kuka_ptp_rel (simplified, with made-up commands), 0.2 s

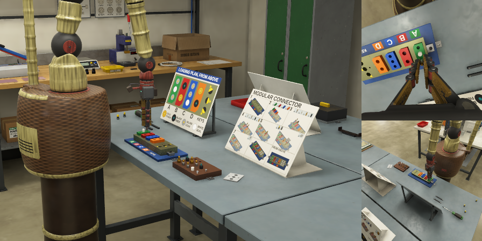R joints 22 9 51 111 1 10 7, 368 -132 95, -1 1 -100, 50 87 0, 9. Torso joints 413. Base. Camera -1179 -1857 725, 69 67 -26, 70 -72 0

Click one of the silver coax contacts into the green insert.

PTP_REL {A1 -0.02, A2 0.39, A3 0.37, A4 -0.23, A5 -1.15, A6 -0.91, A7 1.67}
GRIP(0.3)
